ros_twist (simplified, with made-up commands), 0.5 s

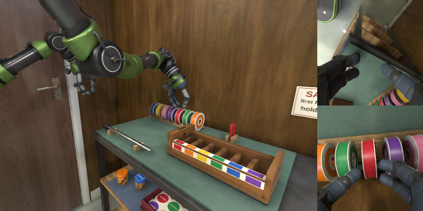R 693 -349 977, 24 -8 -97, 31 95 0, 26, tips 0 -22 146, 12 21 147, -12 21 147. L 486 31 1043, 14 -24 -96, 97 21 9, 30, tips 0 24 146, 12 -23 147, -12 -23 147. Base. Camera -22 -604 1155, 86 45 -24, 46 -89 1

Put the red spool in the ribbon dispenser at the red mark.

right_twist: {linear: {x: 0.012, y: -0.004, z: -0.043}, angular: {x: 0.00, y: 0.00, z: 0.00}}
right_gripper: {position: 0.027}
right_thumb: {thumb_x: 0.000, thumb_y: 0.000, thumb_z: 0.000}
right_index: {index_x: 0.000, index_y: 0.000, index_z: 0.000}
right_middle: {middle_x: 0.000, middle_y: 0.000, middle_z: 0.000}
left_twist: {linear: {x: 0.000, y: 0.000, z: 0.000}, angular: {x: 0.00, y: 0.00, z: 0.00}}
left_gripper: {position: 0.030}
left_thumb: {thumb_x: 0.000, thumb_y: 0.000, thumb_z: 0.000}
left_index: {index_x: 0.000, index_y: 0.000, index_z: 0.000}
left_middle: {middle_x: 0.000, middle_y: 0.000, middle_z: 0.000}
cmd_vel: {linear: {x: 0.000, y: 0.000}, angular: {z: 0.000}}
